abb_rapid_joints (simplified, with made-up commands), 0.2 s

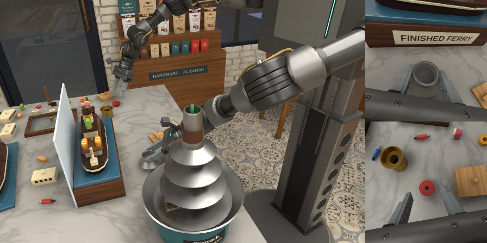R joints 78 67 -122 63 -19 18 -94, 548 -646 67, 47 13 -88, 26 -97 0, 55. L joints 72 -12 -132 68 -9 -46 -53, 592 -152 42, 71 -40 -58, -50 -87 -1, 49. Torso joints 822. Base. Camera 833 530 615, -41 -75 -53, -87 49 -2
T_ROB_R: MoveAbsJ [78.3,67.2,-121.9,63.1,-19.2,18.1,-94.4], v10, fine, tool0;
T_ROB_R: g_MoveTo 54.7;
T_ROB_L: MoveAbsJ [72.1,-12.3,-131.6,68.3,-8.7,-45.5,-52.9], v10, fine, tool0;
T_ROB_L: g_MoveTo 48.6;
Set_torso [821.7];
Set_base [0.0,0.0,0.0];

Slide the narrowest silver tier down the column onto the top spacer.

T_ROB_R: MoveAbsJ [78.4,67.2,-121.9,63.3,-19.2,17.9,-94.4], v10, fine, tool0;
T_ROB_L: MoveAbsJ [73.4,-7.6,-123.9,75.6,-10.9,-48.8,-58.5], v200, fine, tool0;
T_ROB_L: g_MoveTo 43.5;
